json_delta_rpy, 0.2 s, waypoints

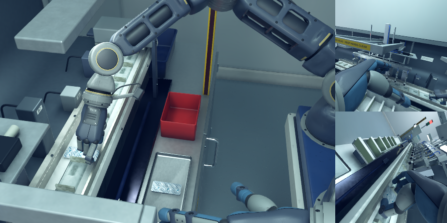R 762 66 191, 14 0 -99, 0 100 0, 30, tips 13 10 91, 13 69 91, 5 36 62, -8 34 55. L 497 349 460, 64 -61 -46, -73 -66 -16, 81, tips 13 10 103, 18 -89 104, 3 -89 105, -11 -90 102. Camera 495 590 802, 14 -74 -65, -98 -18 0

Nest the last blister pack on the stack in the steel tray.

{"right": {"position": {"x": 0.4, "y": -0.2, "z": -13.2}, "rotation": {"roll": 0.0, "pitch": -0.2, "yaw": 0.0}, "thumb": {"thumb_x": -0.1, "thumb_y": 0.4, "thumb_z": -0.1}, "index": {"index_x": 0.0, "index_y": 0.2, "index_z": 0.0}, "middle": {"middle_x": 0.0, "middle_y": 0.0, "middle_z": 0.1}, "ring": {"ring_x": 0.0, "ring_y": 0.0, "ring_z": 0.1}}, "left": {"position": {"x": 0.1, "y": -0.2, "z": 0.1}, "rotation": {"roll": 0.0, "pitch": -0.1, "yaw": 0.0}}}
